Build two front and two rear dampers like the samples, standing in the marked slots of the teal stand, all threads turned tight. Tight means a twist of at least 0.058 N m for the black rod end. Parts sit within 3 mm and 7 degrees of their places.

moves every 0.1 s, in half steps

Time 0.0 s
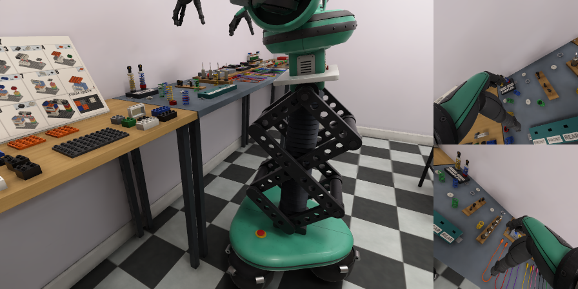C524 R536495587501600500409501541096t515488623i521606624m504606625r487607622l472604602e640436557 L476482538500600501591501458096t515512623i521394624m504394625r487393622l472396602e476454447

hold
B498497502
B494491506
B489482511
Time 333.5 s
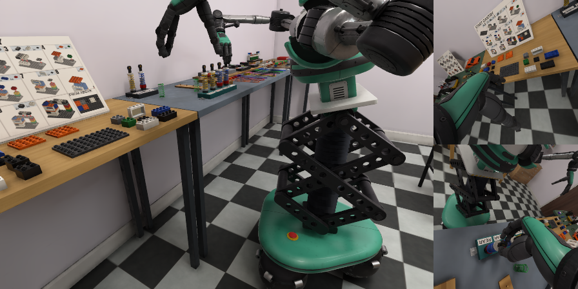C524 R514526557500600500530499405016t515532625i524562625m507563625r490540566l479539560e585481592 L487504390501600500599499487096t515512623i521394624m504394625r487393622l472396602e570500345

Rt500505500m500496500
R501500502502498499500t500505500i500495500m500496500
Rt500505500i500495500m500495500
Rt500505500i500495500
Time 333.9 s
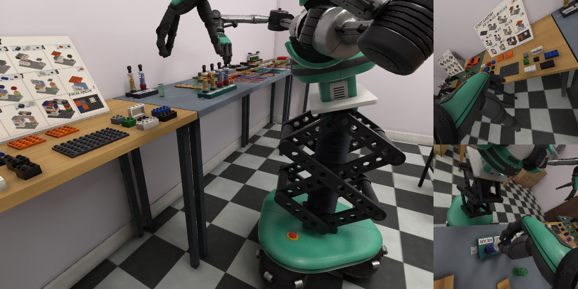C524 R514527557501600500533500406006t515537625i524557626m507558625r490540566l479539560e583481591 L487504390501600500599499487096t515512623i521394624m504394625r487393622l472396602e570500345

R500500500500516500500t500500499i499500500m500495501
R502500499500560500500t500502499i499498499m499500500
R501502502500598500500t501508497i499496498m499498498r500500499l500500499e586512520
R503500500500612500500t501515496i499493498m499496497r500500497l500500497
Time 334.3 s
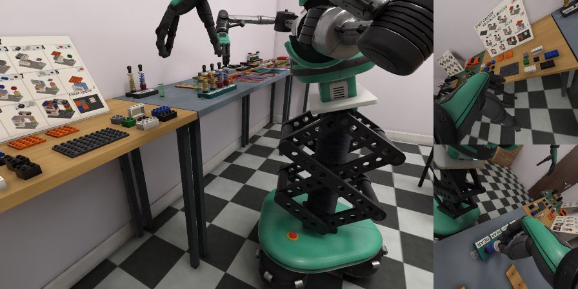C524 R514527557502600500486501401005t515537624i524556625m506557625r490541566l479539559e592482594 L487504390501600500599499487096t515512623i521394624m504394625r487393622l472396602e570500345

R502500499501614502500t502518494i499492497m500493496
R500500497501616502500m500492497r500500497l501500497
R499500498500614503500i498492497m500492496r500500497l501501497
R499498498500610503500
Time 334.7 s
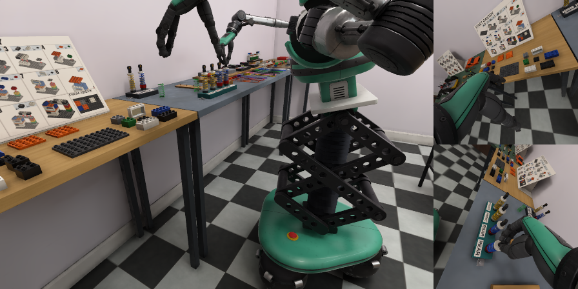C524 R514527557502600501424502435003t514538624i524555625m507557625r490540562l479540556e610488596 L487504390501600500599499487096t515512623i521394624m504394625r487393622l472396602e570500345

R499498498500606500500r500500497l500500498
R499500498500606500500r500500497l500500498
R499500498501606502500e485476496
R497498500501608502500t503515495r499501497l500501498
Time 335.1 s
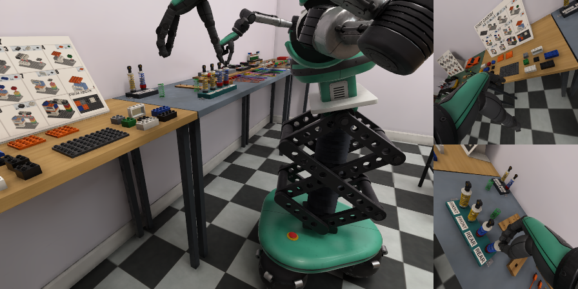C524 R514527556501600500400501506003t514538624i524556625m507557625r491540559l479540553e612488596 L487504390501600500599499487096t515512623i521394624m504394625r487393622l472396602e570499345

R497498500500612500500
R498500501500616500500e407432483
R498500501502616499500t502513496i499494498m499494497r500501499l500501499
R498500501503616498500t501505498i499498499m500498499r500501500l501500500e388432462
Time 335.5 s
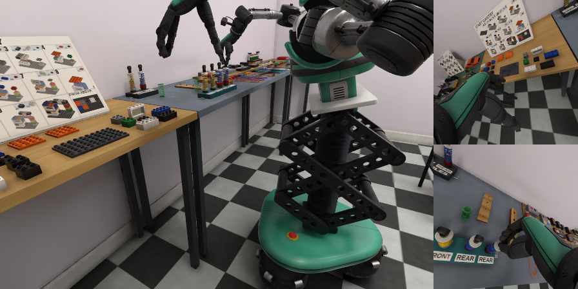C524 R514527557500600499444501583003t515538625i524556625m507557625r490542557l478541552e596476593 L487504390501600500599499487096t515512623i521394624m504394625r487393622l472396602e570500345

R498498501502612499500t500499500i500501500m500501500r500500501l500500501
R500498500502576499500t500499500i500501500m500501500r500499501l500499501
R502500499500526497500t500498500i500502500m500502500
R503500500500464497500t500498500i500503500m500502500e527504509
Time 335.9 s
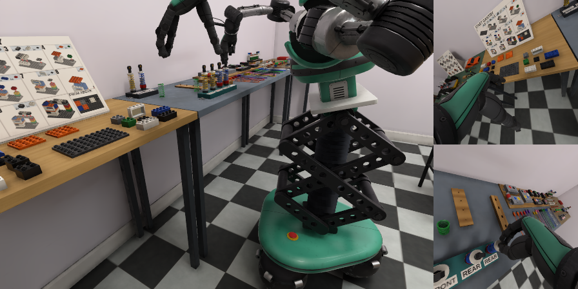C524 R513527557500600500480500598008t514536625i524558625m507560625r490541558l478541553e582469587 L487504390501600500599499487096t515512623i521394624m504394625r487393622l472396602e570500345

R503500500500416497500t500494500i500505500m500505500r500500501
R503498500500392500500t500491500i500508500m500508500r500500503l500500503
R503498500500386500500i500507500m500505500e607564535
R503500500500386500500t501496500l500499503
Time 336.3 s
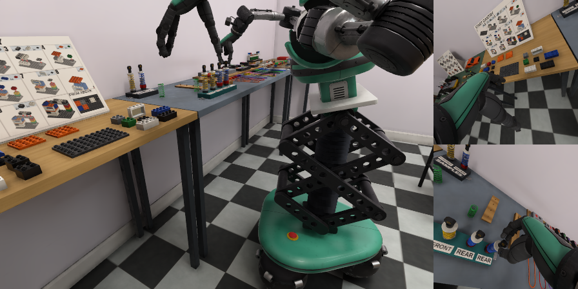C524 R514527556502600500418501557024t514527625i524566625m507566625r490541561l478540555e599478594 L487504390501600500599499487096t515512623i521394624m504394625r487393622l472396602e570500345

R502500499498386501500r500500502l500500502
R500500500498388501500r500500502
R501500502498392501500r500500502l501500502
R501498502498394501500r500500502
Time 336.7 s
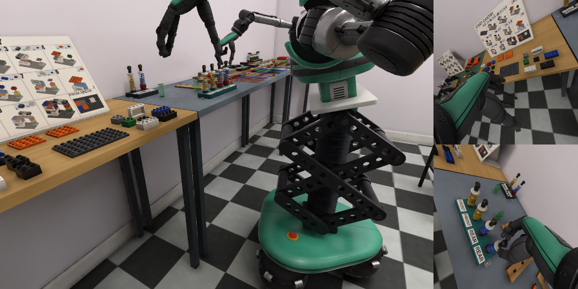C524 R514527556502600501402502482025t515527625i524567625m507566625r490541563l478540557e613489596 L487504390501600500599499487096t515512623i521394624m504394625r487393622l472396602e570500345

R501498502497396500500r500500502e494498499
R500500503497394500500r500500502l500500501
R500500503497390500500r500500502
R501500502497386500500l500500501e429468496
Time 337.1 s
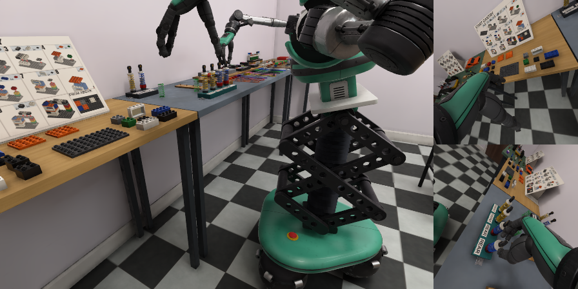C524 R514527557502600500443501418025t515527625i524567625m507566625r490540565l478540559e608487596 L487504390501600500599499487096t515512623i521394624m504394625r487393622l472396602e570500345

R500498500498386501500
R498498501498386501500t500506500i500495500m500495500l501499501
R500500500500386500500e397478477
R500500500500410500500t500506500i500495500m500495500
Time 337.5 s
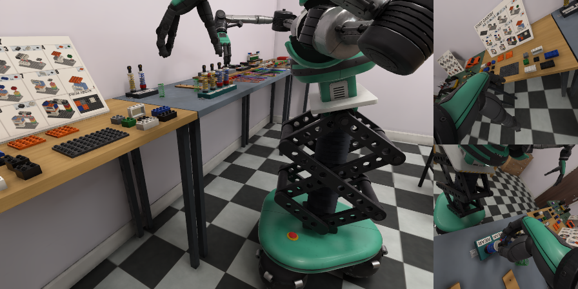C524 R514527557501600500520500402016t515532625i524562625m507562625r490540566l479539560e589481593 L487504390501600500599499487096t515512623i521394624m504394625r487393622l472396602e570500345

R500500500500454500500t500506500i500495500m500495500
R501500502500486500500t500505500i500495500m500495500
Rt500505500i500495500m500495500
Rt500506500i500495500m499494500
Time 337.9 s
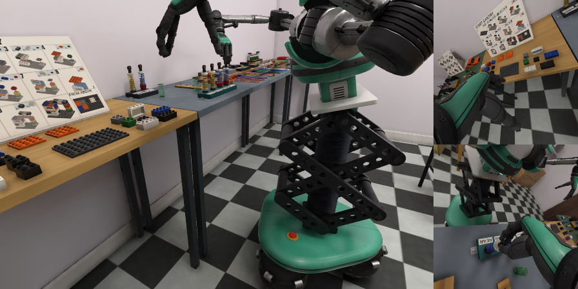C524 R514527557500600500531499405006t515536625i524557626m507557626r490540566l479539560e584481592 L487504390500600500599500487096t515512623i521394624m504394625r487393622l472396602e570500345

Rt500501500i500494500m499499500
R500500500502512499500t500506498i499498499m499498499
R500500500502550499500t501512495i499496498m500495497r500500498l500500498e541504511
R500500500500590500500t502518493i498495497m500492496r500500497
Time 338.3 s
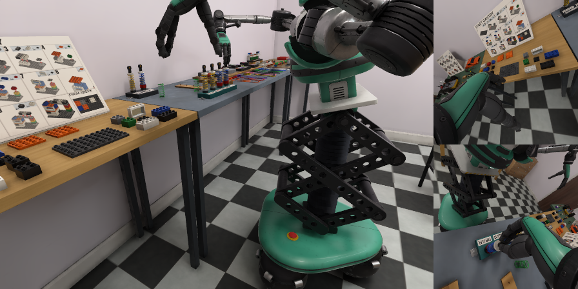C524 R514527557501600501508501400003t515538624i524555625m506557626r490540565l479539559e587481593 L487504390501600500599499487096t515512623i521394624m504394625r487393622l472396602e570500345

R502500499500610500500i499494497l501500497e597516519
R502498499500616500500t501515495i498493497r500500497
R500498497501616502500r500500497l501501497
R500500497500614503500m499492496
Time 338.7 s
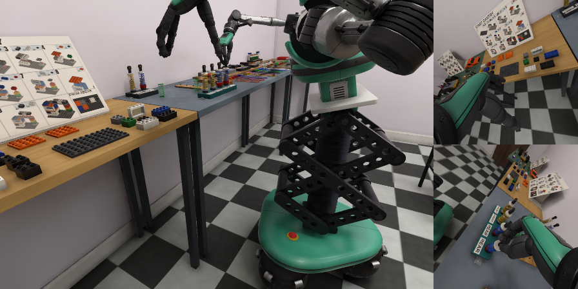C524 R514527557502600501433502426003t515538625i523555625m507556626r490540561l479540555e606486596 L487504390501600500599499487096t515512623i521394624m504394625r487393622l472396602e570500345

R499498498500610503500r500500497l500500498
R499498498501606502500l500500498
R499498498501604502500r500501497l500500498
R499498498500604500500e488480497
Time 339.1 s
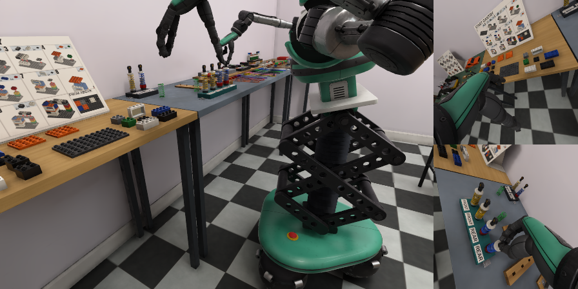C524 R514527556501600500400501493003t515538625i523556625m506556625r491541558l479540553e614489596 L487504390501600500599499487096t515512623i521394624m504394625r487393622l472396602e570500345

R499500498500608500500t502516494l500501498
R497500500501612502500r499501498
R497500500503614500500e411430485
R498498501502614499500t502514495i499494498m500493497
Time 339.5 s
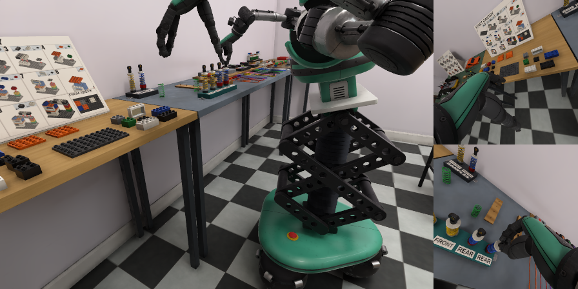C524 R514527557501600499425501567003t515538625i523556625m506556625r490542556l479541551e602479594 L487504390501600500599499487096t515512623i521394624m504394625r487393622l472396602e570500345

R498498501502616499500t501507498i500497499m500497499r500500501e391428462
R500500500502614499500t500499500i500501500m499500500
R502500499500480500500m500501500
R502500499t500499500i500502500m500502500
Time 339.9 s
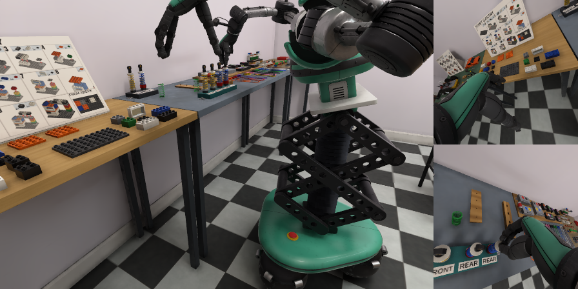C524 R513527556500600499446501584007t514536625i523558625m506557626r490542557l479541551e589472590 L486505390501600500599499487096t515512623i521394624m504394625r487393622l472396602e570500345

Rt500498500i500502500m500503500
Rt500497500i500503500m500504500
Rt500491500i500509500m500509500r500499504l500499502
Ri500507500m500507500l500499505
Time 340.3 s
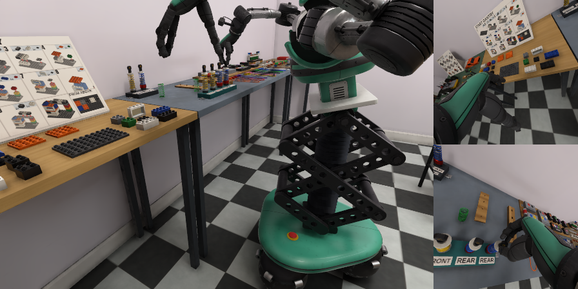C524 R513527557500600499442501582019t514530625i523564625m506564626r490541559l478540552e594474592 L487504390501600500599499487096t515512623i521394624m504394625r487393622l472396602e570500345

Ri500505500l500499504
Rr500500502
Rr500500502l500500502
R499500498502500499500r500500502
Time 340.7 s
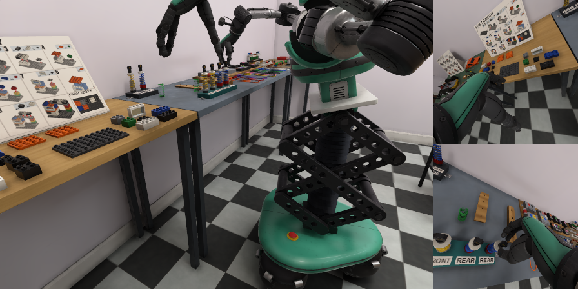C524 R514527557500600499442501582025t514526625i523566625m506567626r490541562l478539556e594474592 L487504390501600500599499487096t515512623i521394624m504394625r487393622l472396602e570500345

R496498495503500498500r500500502
R495498494r500500502l501500502
Rr500500502
R500500500500478500500r500500502
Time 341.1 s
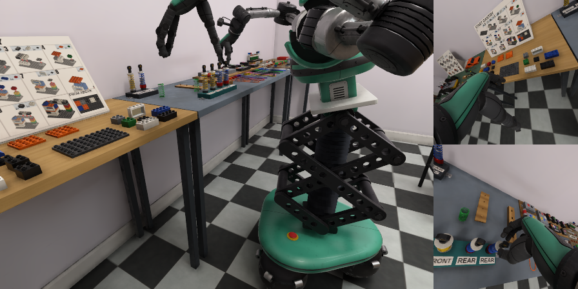C524 R513527556501600500442501582025t514526625i523566625m506567626r490541565l479539558e592473592 L487504390501600500599499487096t515512623i521394624m504394625r487393622l472396602e570500345

R502500499499440498500l500500501e556532518
R504500499499410498500
R504500499498400501500
R504498499498398501500
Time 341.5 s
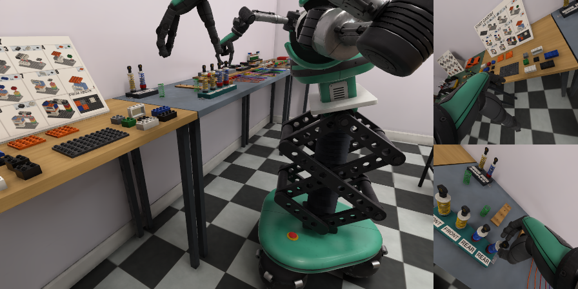C524 R513527555502600500405502531025t514526625i523567625m506567626r490541566l478539559e605483595 L487504390501600500599499487096t515512623i521394624m504394625r487393622l472396602e570500345

R503498500498398501500
R503498500498398501500
R504500502497398500500e512510499
R502498503497398500500
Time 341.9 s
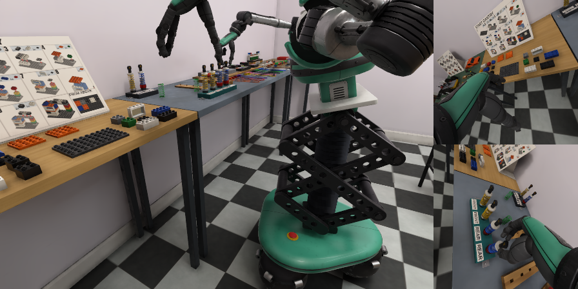C524 R514527556502600501409503459025t514526625i523567625m506567626r490541566l478539559e613489596 L487504390501600500599500487096t515512623i521394624m504394625r487393622l472396602e570500345

R501498502497398500500
R501500502497398500500e450476497
R501500502498398501500
R501498504498400501500
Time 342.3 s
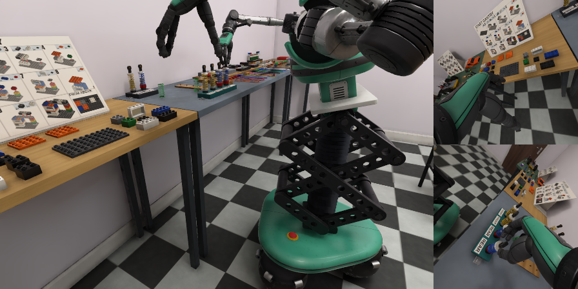C524 R514527556502600501460502409025t514526625i523567625m506567626r490541566l478539559e604485596 L487504390501600500599499487096t515512623i521394624m504394625r487393622l472396602e570500345

R500500503497398500500e418474487
R500500503497398500500t501507500i500495500m500494500
R500500503500398500500
R500500503500420500500t500507500i500495500m500494500
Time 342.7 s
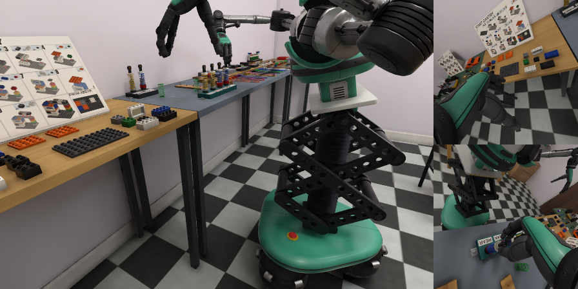C524 R514527557501600500530500405015t515532625i523562625m506562626r490541566l478539559e586481592 L487504390501600500599499487096t515512623i521394624m504394625r487393622l472396602e570500345

R500500500500460500500t500506500i500495500m500494500e465490484
Rt500506500i500495500m500494500
Rt500506500i500494500m500494500
R500498500502500499500t500501499i500494500m500499499
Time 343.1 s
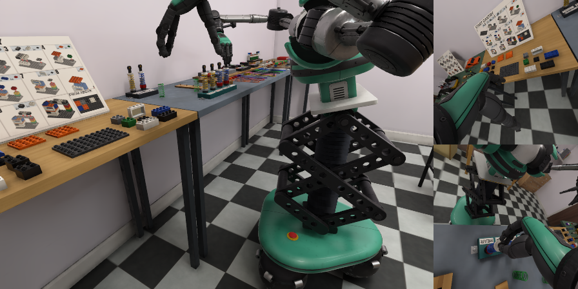C524 R514527557501600500539500408005t515536626i524557626m506557627r490541566l478539559e582480591 L487504390501600500599500487096t515512623i521394624m504394625r487393622l472396602e570500345

Ri500494500
R500500500500500500500t500509498i500498499m500496498
Rt501516496i499497498m500493498r500500498l501500498
Rt502522493i498495497m499491497r500500497
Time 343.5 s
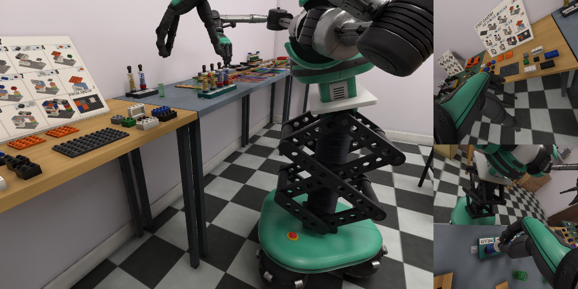C524 R514527557501600500539500408004t515537625i524556626m507556626r490541565l479539559e582480591 L487504390501600500599499487096t515512623i521394624m504394625r487393622l472396602e570500345

R500500500500502500500i498493497m499490496l501500497
R500500500500508500500t502518493i498492496m499490495r500500497
R502500499500532500500r500500497l500500498
R502500499500556500500l500500498
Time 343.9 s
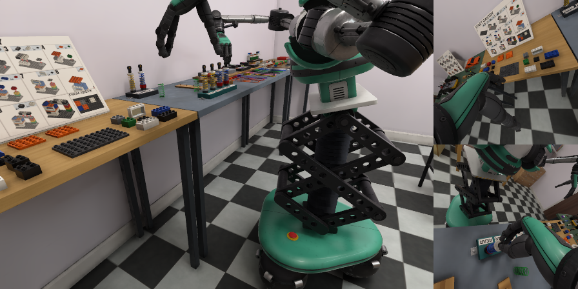C524 R514527557502600500525500403003t515538625i523556625m506556626r490540561l479539555e584480592 L487504390501600500599499487096t515512623i521394624m504394625r487393622l472396602e570500345

R502498499500570500500t502518494r500500497l500500498
R502498499500570500500e561508514
R502498499500546500500r500501497l500501498
hold
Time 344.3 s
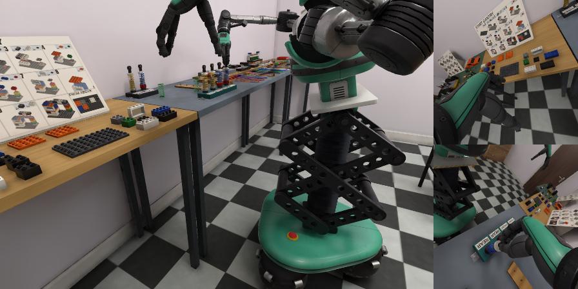C524 R515527556502600500486500401003t515538625i523556625m506556626r490541558l479540553e595482594 L487504390501600500599500487096t515512623i521394624m504394625r487393622l472396602e570500345

hold
Rr500501498l500501498
hold
R502496499
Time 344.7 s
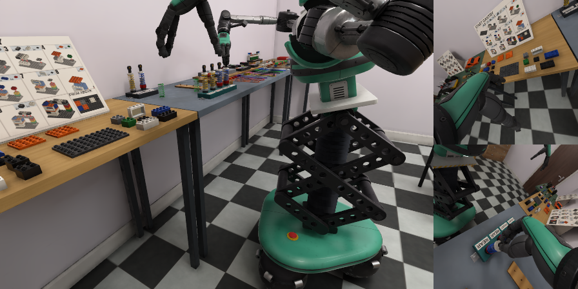C524 R514527556502600500486500401003t515538625i523556625m506556626r490542556l478541551e595482594 L487504390501600500599499487096t515512623i521394624m504394625r487393622l472396602e570500345

R502488499t501518494r499501499l500501500
R500478500
R500472500
R500470500t501513496i499494498m500493497
